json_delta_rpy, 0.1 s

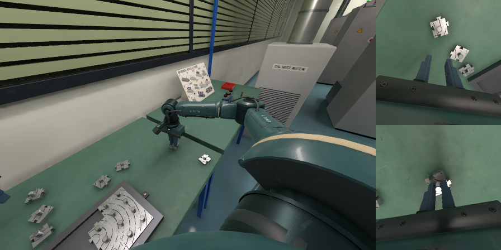R 501 -301 34, 0 0 -100, 94 33 0, 13. L 580 262 110, 0 0 -100, -64 -77 0, 28. Base. Camera 97 -56 495, 62 -52 -59, -64 -77 0

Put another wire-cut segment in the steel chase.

{"right": {"position": {"x": -1.9, "y": 4.1, "z": 12.4}, "rotation": {"roll": 0.0, "pitch": 0.1, "yaw": -1.5}, "grip": 0.00}}
